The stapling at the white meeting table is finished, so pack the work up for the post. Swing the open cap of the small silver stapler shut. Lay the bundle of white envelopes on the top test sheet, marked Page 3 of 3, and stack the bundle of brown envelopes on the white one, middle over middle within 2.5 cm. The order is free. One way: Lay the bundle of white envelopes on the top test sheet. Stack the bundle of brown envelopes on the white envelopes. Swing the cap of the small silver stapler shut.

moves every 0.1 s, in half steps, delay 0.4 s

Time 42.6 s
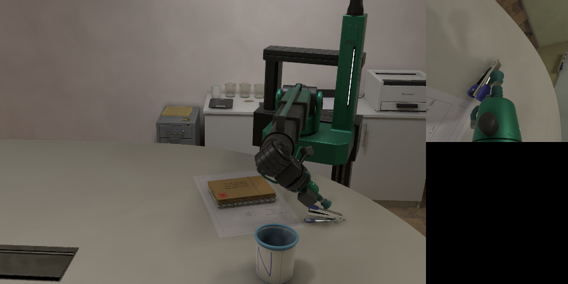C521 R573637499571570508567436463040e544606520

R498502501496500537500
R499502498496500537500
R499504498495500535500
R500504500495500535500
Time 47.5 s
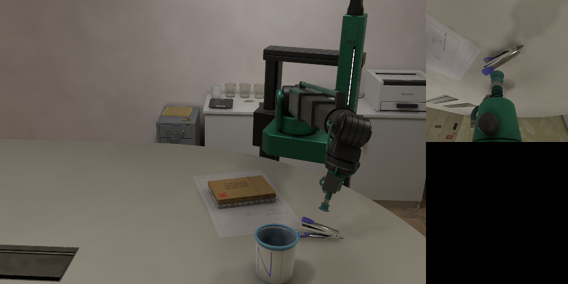C521 R566629484474595484588516455040e580590514

R501492515
hold
R499500498500500500500
hold
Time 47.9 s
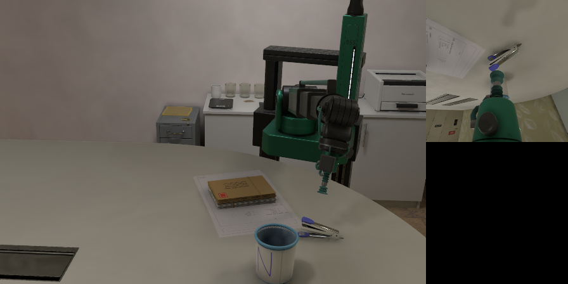C521 R567624493480592468589504455040e578586532

R500500500
hold
hold
hold
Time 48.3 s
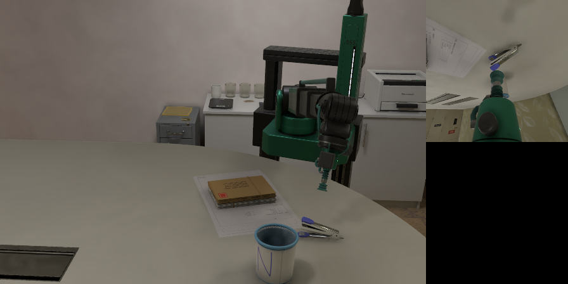C521 R567623493480592467590504456040e578585533

hold
hold
hold
hold
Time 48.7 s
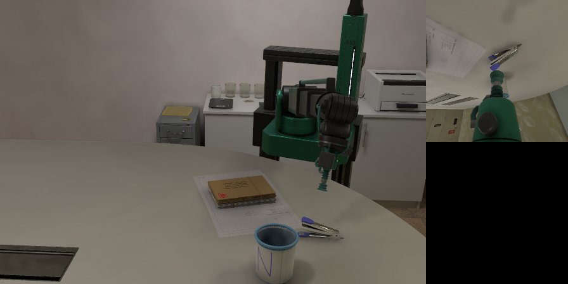C521 R567623493480592467589504456040e578585533

hold
hold
hold
hold
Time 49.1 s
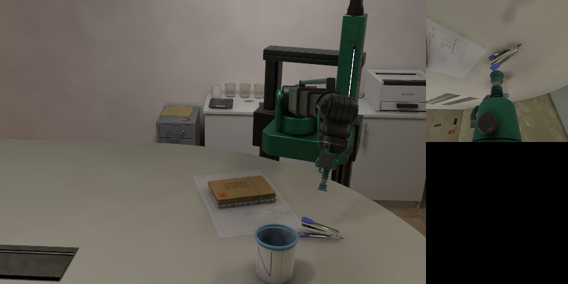C521 R567623493480592467589504456040e578585533

done
